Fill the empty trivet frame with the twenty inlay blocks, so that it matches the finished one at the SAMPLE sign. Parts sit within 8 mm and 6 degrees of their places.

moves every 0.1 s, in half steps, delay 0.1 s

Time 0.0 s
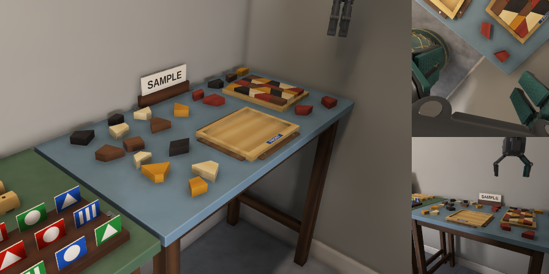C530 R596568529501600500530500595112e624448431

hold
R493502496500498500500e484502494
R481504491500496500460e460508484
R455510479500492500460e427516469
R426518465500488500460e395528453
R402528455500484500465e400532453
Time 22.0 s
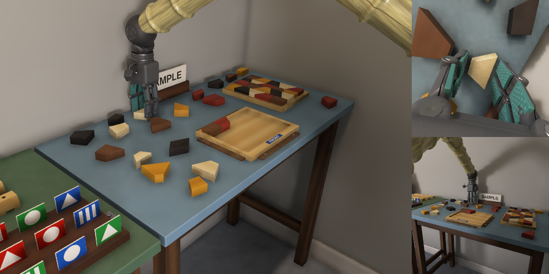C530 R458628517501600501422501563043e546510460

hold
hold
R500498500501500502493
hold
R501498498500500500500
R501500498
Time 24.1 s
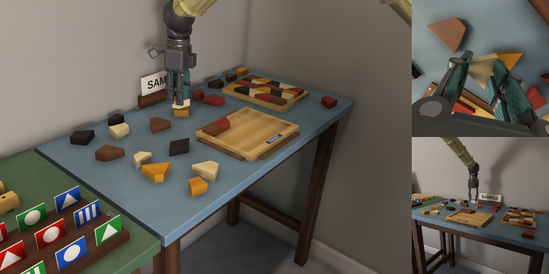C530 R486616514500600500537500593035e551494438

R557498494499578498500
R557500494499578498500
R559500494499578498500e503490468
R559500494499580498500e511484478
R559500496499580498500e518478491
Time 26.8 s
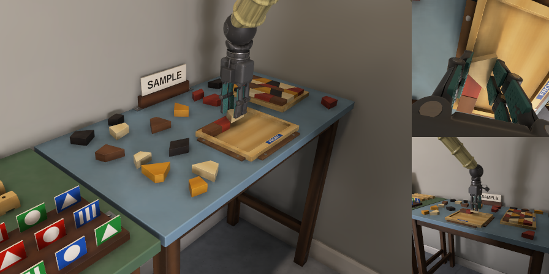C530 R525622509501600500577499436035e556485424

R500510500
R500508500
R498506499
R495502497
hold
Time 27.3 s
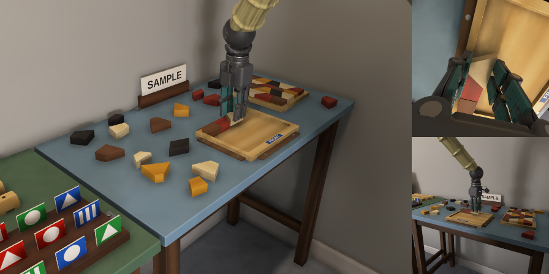C530 R525624509501600500577499436035e556486425

R498500499500500500510
R500500500500502500507
hold
hold
hold
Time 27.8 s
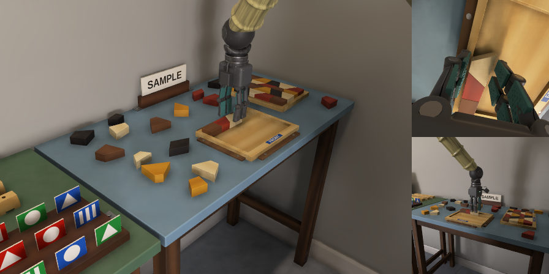C530 R525624509501600500576499435042e555487425

hold
R500490500
R499480502500498500506
R497468513
R496462530500502500500
R491466565
R487476595500502500500
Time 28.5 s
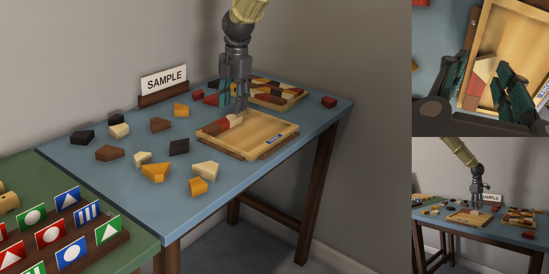C530 R524618512501600500576499435048e557485425

R485490616500504500500e483530582
R484496627e482540590
R482500628502504501500
R484502627502506501500
R484506627
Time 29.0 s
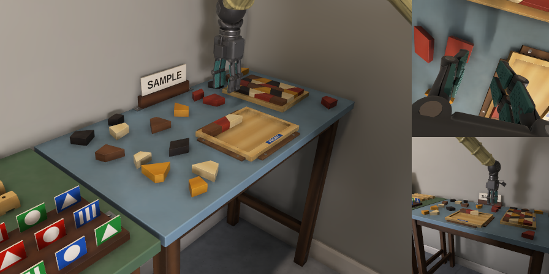C530 R520615543501600500574499433048e554493447

R482510628501504502500
R484516619
R487518608502504501500e497566584
R488516584
R490514561502502501500
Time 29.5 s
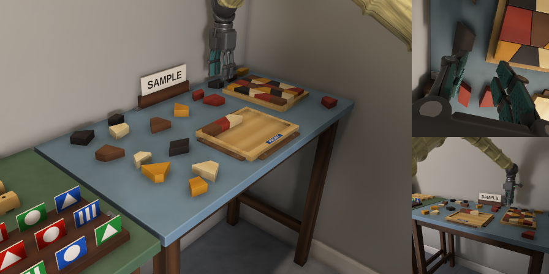C530 R517618576502600499571498430048e554509474

R493508535
R496502514
R498500501
hold
hold
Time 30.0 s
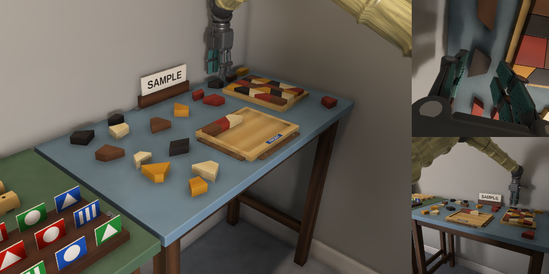C530 R515620586501600500571499429048e554516482

R500498500
R500500500
R499508498
R499516498
R499524498500498500500
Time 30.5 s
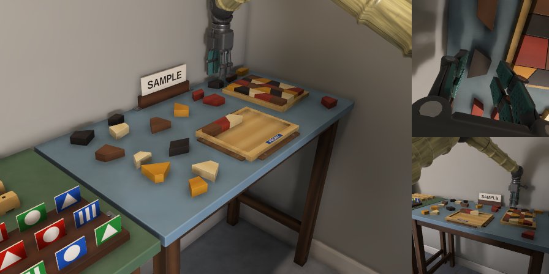C530 R515621586501600500571500429048e554516482

R500524500
R502520499
R499512498
R499506498
R499502498
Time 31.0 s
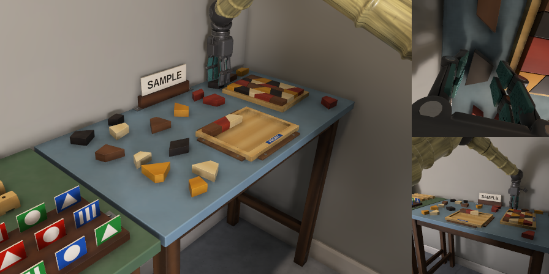C530 R515627586501600500571499430048e554519483

R501500498500500500480
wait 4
R500498500500500500493
hold
hold
hold
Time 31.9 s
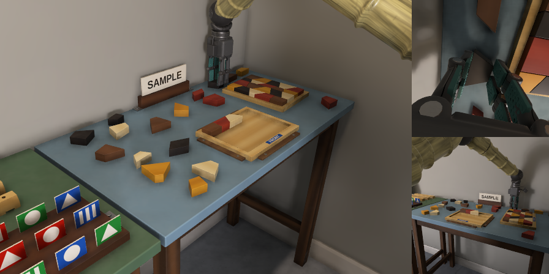C530 R515627586501600500571499430035e553519484

R499488498
R501476496
R504460486
R508450471
R515454442500498500500e500446442
R523468412500496500500
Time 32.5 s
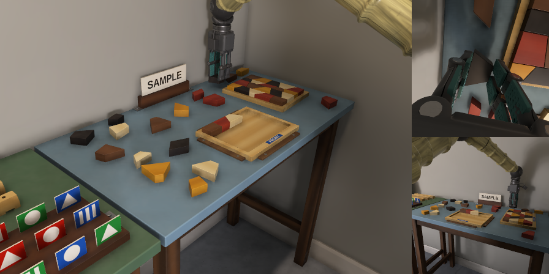C530 R516620583501600500571500430035e555513480

R527482395
R531492387499496498500
R532498385
R532500385499496498500
R530502386498496499500e507458415
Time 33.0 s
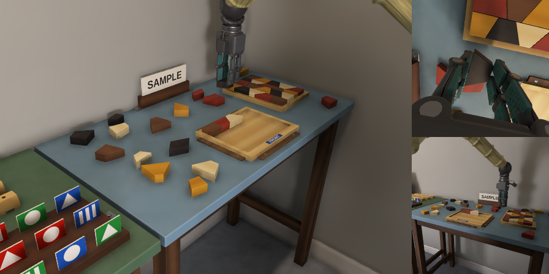C530 R523616556500600501574501432035e556495457

R530504386498496499500
R528508392
R526508401499496498500
R521508421
R515508444
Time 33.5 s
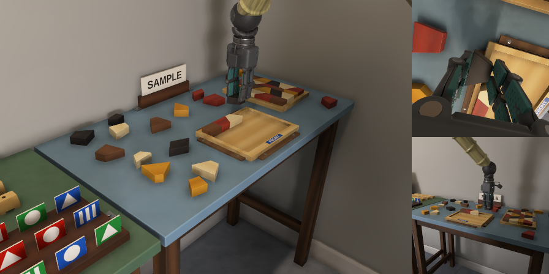C530 R531617526500600501576501435035e559485436

R509506466
R504502484
hold
R499500498
hold
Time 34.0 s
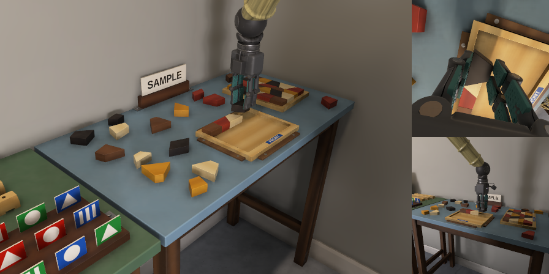C530 R533618518501600501576500435035e560483430

hold
R500500500
R500504500
R500508500
R500508500
R500508500
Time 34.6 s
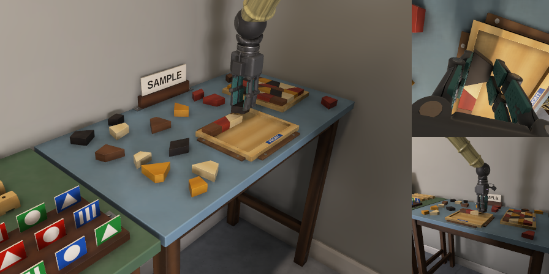C530 R533620518501600501576500435035e559483431

R500510500
R500510500
R500510500
R502508499
R502508499
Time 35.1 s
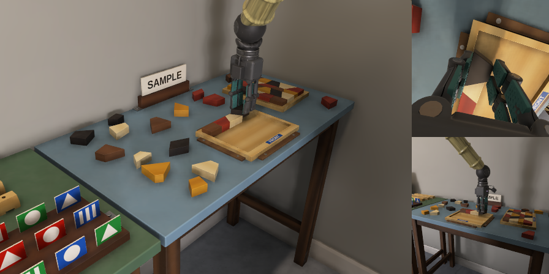C530 R533622518501600501576500435035e559484432

R499508498
R497506497
R493502498
R493500498
R497500497500498500510
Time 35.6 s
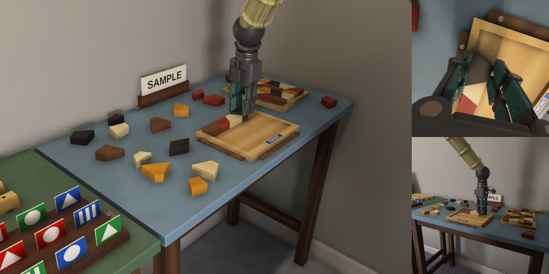C530 R532624518501600501576500435035e558485433

R498500499500500500507
hold
hold
hold
hold
R502490499
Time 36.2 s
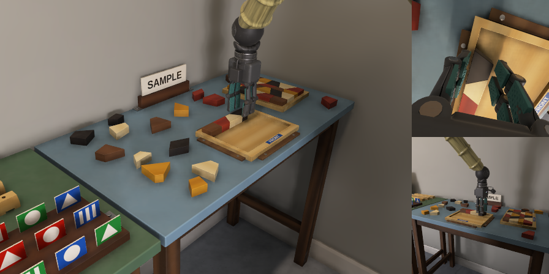C530 R532624518501600501576500435042e557485433

R501478498500498500506
R497464490500490500500e513484480
R492456477500480500500e520476474
R485462454500460500500e531468469
R481472433500440500500e537464469
